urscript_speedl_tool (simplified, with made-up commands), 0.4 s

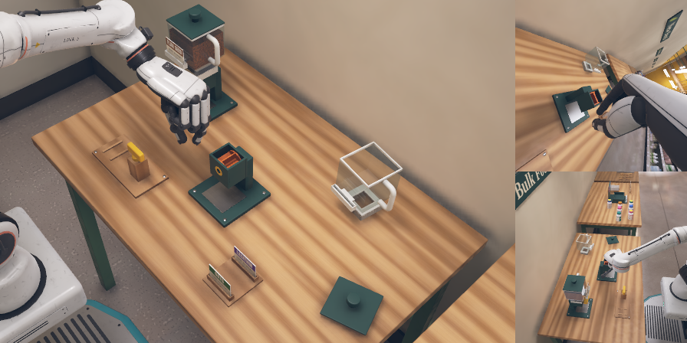R -141 988 970, 5 95 -32, 96 -14 -25, 0, tips 21 50 177, 23 83 178, 8 60 102, -14 58 90, -31 56 81. Base. Camera 1169, 1 75 66, 100 -1 0

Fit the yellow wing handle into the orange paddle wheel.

speedl(in_tool([0.007, -0.209, -0.011, -0.57, -0.54, -1.27]), a=5)
rq_move(254)
set_thumb([0.000, 0.000, 0.000])
set_index([0.000, 0.000, 0.000])
set_middle([0.001, 0.001, 0.005])
set_ring([0.000, -0.001, 0.006])
set_little([0.000, 0.000, 0.007])
set_base([0.000, 0.000, 0.000])
